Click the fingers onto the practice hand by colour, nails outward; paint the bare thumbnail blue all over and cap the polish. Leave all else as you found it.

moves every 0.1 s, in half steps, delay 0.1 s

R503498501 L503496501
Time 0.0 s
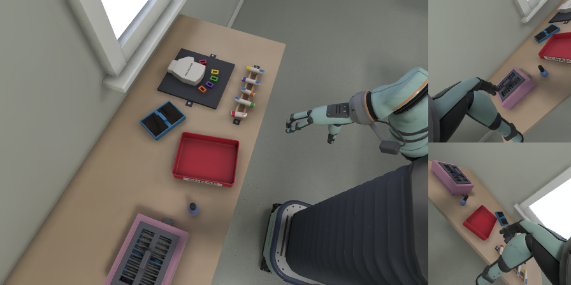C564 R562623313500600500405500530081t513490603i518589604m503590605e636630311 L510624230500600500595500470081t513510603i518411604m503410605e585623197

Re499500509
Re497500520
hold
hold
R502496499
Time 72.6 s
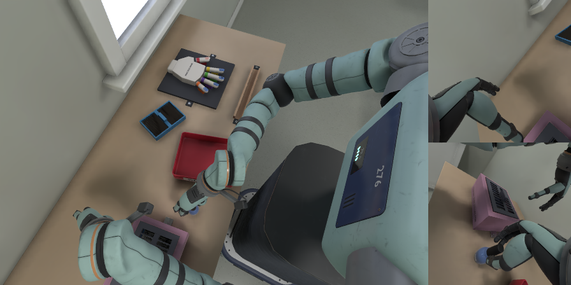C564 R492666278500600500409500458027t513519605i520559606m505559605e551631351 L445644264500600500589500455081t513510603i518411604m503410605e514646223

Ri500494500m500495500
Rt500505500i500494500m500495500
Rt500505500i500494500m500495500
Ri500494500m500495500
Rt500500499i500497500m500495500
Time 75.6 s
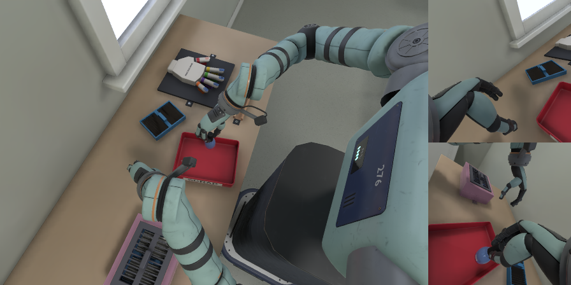C564 R505650330500600500408500460009t512528604i521549606m505551605e579618390 L472646299513595530590501457054t513494605i518428606m504427605e517648223

R526498603502502499500 L558502575522500490500e497498510
R525500601 L560502574522500490500e493496509
R524504593 L559502572520500491500e489494510
R520516576 L557502573522500490500e489494517
R515528554 L557502573522500490500e488492519
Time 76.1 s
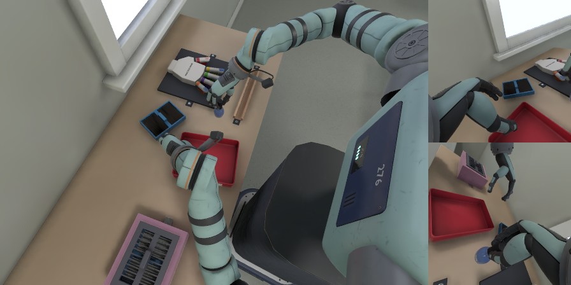C564 R512652356500600500408500461009t512528604i521549606m505551605e598609399 L488647321522585547590501457054t513494605i518428606m504427605e516647227

R509538531 L557502573522500490500e485490524
R507544513 L557502573522500490500e479486524
R503534503 L554508568520500491500e477484525
R500520500t503515495 L547514562520500491500e479484524
R501508497 L536528549518500492500e480486515
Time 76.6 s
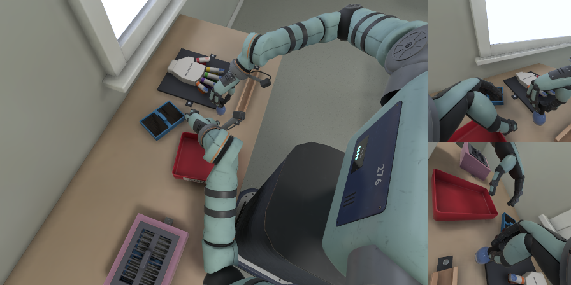C564 R513662361500600500408500461009t513528604i521549606m505551605e602612397 L504650341529573562591501458054t513494605i518428606m504427605e511643234

L525542536514500493500e492494507
L515548524513500495500e510504503
L508546516511500496500e517508500
L505536509508500497500e513508500
L504522505506500498500e509504501
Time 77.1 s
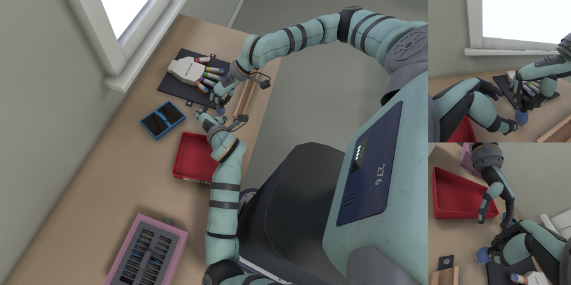C564 R513662361500600500408500461009t513528604i521549606m505550605e602612397 L508662349532564570591501458054t513494605i518428606m504427605e513644234

Ri497491496 Le504502501
hold
L501498497
hold
hold
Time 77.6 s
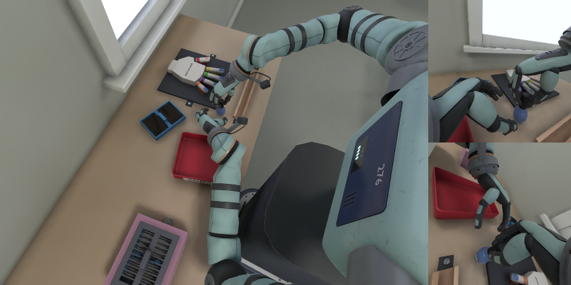C564 R513662361500600500408500461010t513528604i520549605m505550605e602612397 L508663349532563571591501458054t513494605i518428606m504427605e514645235

hold
L499494496
R499496496
L501496496
hold
L501496497
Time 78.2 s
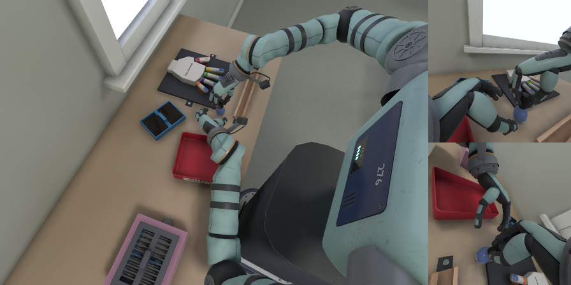C564 R513662361500600500408500461010t513528604i520549605m505550605e602612397 L508663349532563571591501458054t513494605i518428606m504427605e513645234

hold
R503500497 L503500501
R503506497498502501500 L506510506
R505510496 L508520512499498498500
R505512496499500503500 L511528519
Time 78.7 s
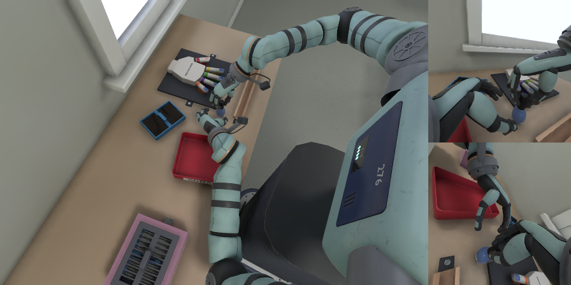C564 R514664361500600499408500462010t513528604i520549605m505550605e603613396 L509666351532563571591500458054t513494605i518428606m504427605e515645236

R503512497 L512532523
R501508497 L512528521
L511524519
L511520519
L510516516e505496521
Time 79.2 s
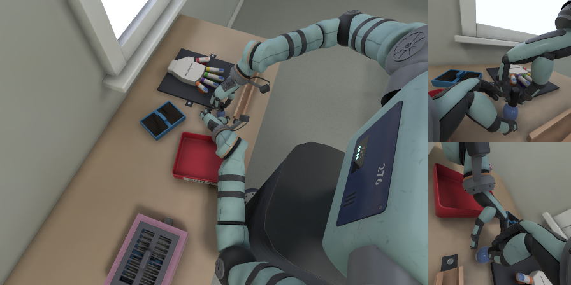C564 R514666361499600499408499462010t513528604i520549605m505550605e603615396 L512674358532563571591500459054t513494605i518428606m504427605e520646243

L508512512
Rt501514496m500494498 L505506507
L503500501
hold
hold
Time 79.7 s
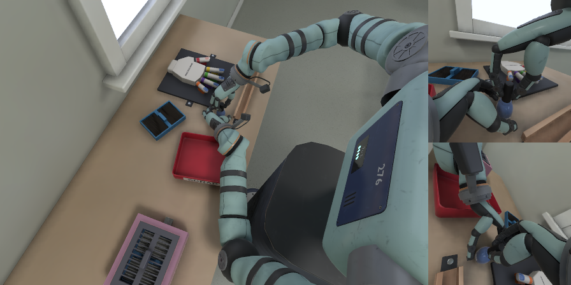C564 R514666361499600499408499462010t513527605i520549605m505550605e603615396 L513676360532563571591500459054t513494605i518428606m504427605e521645245

Lt500497500i500501500m500503500
Lt500495500i500503500m500505500
Lt500495500m500505500
Lt500495500i500504500m500505500
Lt500496500i500504500m500505500
Lt500496500i500504500m500505500
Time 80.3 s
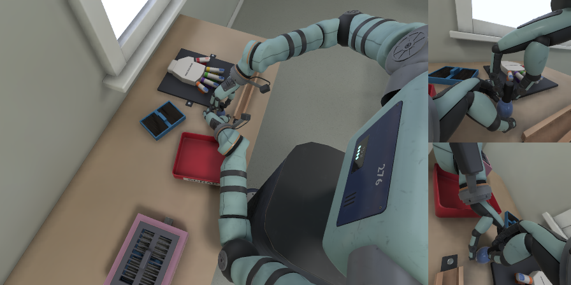C564 R514666361499600499408499462010t513527605i520549605m505550605e603615396 L513676360532563571591500459045t513489605i518431606m504432605e521645245

Lt500496500i500505500m500505500
Lt500496500i500505500m500505500
Lt500496500i500506500m500505500
Lt500496500i500506500m500505500
Lt500499500i500507500m500505500
